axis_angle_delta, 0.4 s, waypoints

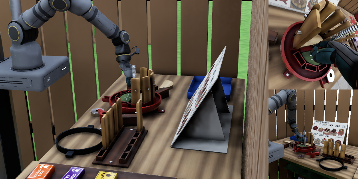R 505 71 83, -12 19 -97, 51 -83 -22, 0, tips 27 65 80, 24 91 102, 5 33 54. Base. Camera 979 -1475 670, -26 90 -35, 96 27 -4

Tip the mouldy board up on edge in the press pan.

position: 0.1 0.1 -0.4; rotation: -0.37 0.90 -0.23 0.2; gripper: 0.0; thumb: 0.0 0.0 0.0; index: 0.0 0.1 0.0; middle: 0.0 0.0 0.0
base: 0.0 0.0 0.0
